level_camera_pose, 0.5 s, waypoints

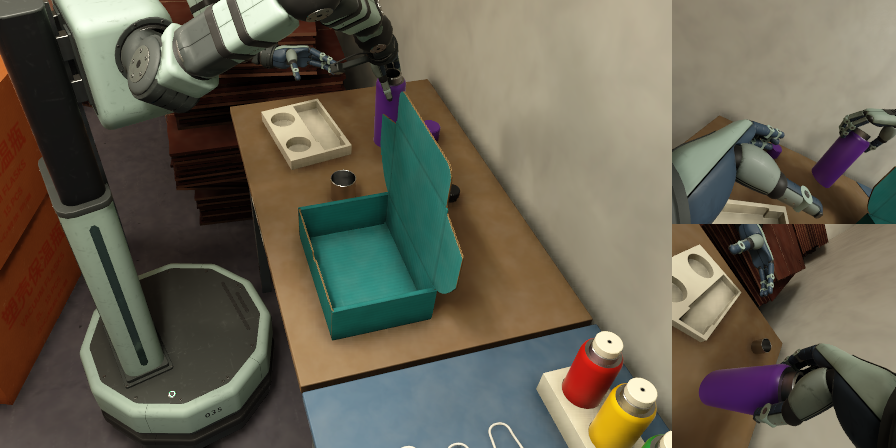R 115 698 1111, 31 95 0, 3 -1 100, 54, tips 13 4 105, 18 70 105, 4 71 105, -10 67 102. L -41 753 1259, 55 11 -83, -83 1 -56, 81, tips 13 10 103, 18 -89 104, 3 -90 105, -11 -90 102. Base. Camera 1673, 1 71 71, 100 -1 0
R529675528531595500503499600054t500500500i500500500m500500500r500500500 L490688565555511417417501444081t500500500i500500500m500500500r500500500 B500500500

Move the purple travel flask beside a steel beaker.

R517695527530595494526498596039t502542490i499477496m500487498r500496499 L507704544554508416416501446081
